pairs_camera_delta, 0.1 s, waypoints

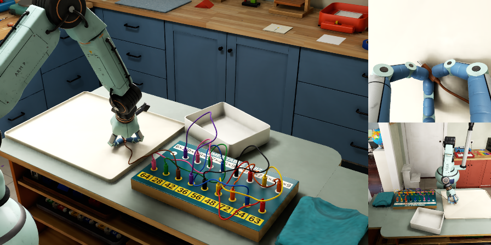R -200 59 1653, -12 52 85, 25 84 -48, 10, tips 0 -11 128, 13 5 131, -13 5 130. Base. Camera 1669, -2 -87 -49

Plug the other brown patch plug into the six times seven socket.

position x=+0 y=-1 z=+0 rotation rx=+0.0 ry=-0.6 rz=-0.4 grip=-10 thumb thumb_x=+0 thumb_y=+1 thumb_z=+0 index index_x=-11 index_y=-4 index_z=-8 middle middle_x=+11 middle_y=-4 middle_z=-8 | base forward=+1 left=+0 turn_left=+0.0
